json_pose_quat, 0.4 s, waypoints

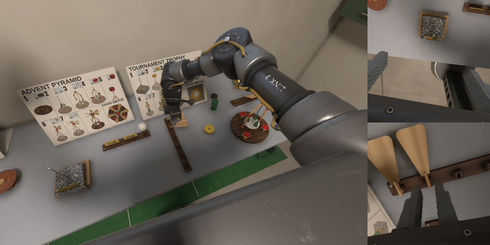R 587 -110 848, 0 4 -100, -100 -3 0, 19. L 471 424 1248, 0 0 -100, 0 -100 0, 110. Base. Head -17 54. Camera 120 -20 1491, 55 -17 -81, -30 -96 0
{"right": {"position": [0.587, -0.110, 0.848], "rotation": [0.013, -0.716, 0.697, 0.016], "gripper": 0.019}, "left": {"position": [0.471, 0.424, 1.248], "rotation": [0.000, 1.000, 0.000, 0.000], "gripper": 0.110}, "base": [0.000, 0.000, 0.000], "head": [-0.300, 0.950]}

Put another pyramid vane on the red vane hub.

{"right": {"position": [0.591, -0.101, 0.839], "rotation": [0.013, -0.737, 0.675, 0.016]}, "left": {"position": [0.471, 0.423, 1.249]}}
